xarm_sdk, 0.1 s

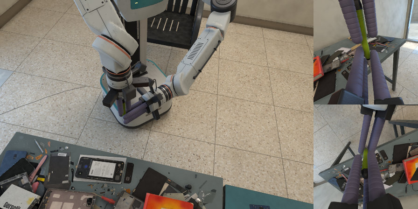R 614 -394 951, 0 0 -100, 41 91 1, 17. L 618 -394 902, 10 -99 -1, -99 -10 2, 18. Camera 988 -550 1513, -47 36 -80, 55 84 6
right.set_servo_cartesian([613.5, -393.8, 951.4, 179.7, 0.1, 155.5])
right.set_gripper_position(124)
left.set_servo_cartesian([618.3, -393.9, 901.8, 110.1, -88.7, -14.1])
left.set_gripper_position(131)

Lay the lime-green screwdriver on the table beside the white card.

right.set_servo_cartesian([613.7, -393.7, 951.2, 179.7, 0.1, 155.5])
right.set_gripper_position(238)
left.set_servo_cartesian([618.2, -393.6, 902.0, 110.4, -88.8, -14.4])
left.set_gripper_position(0)
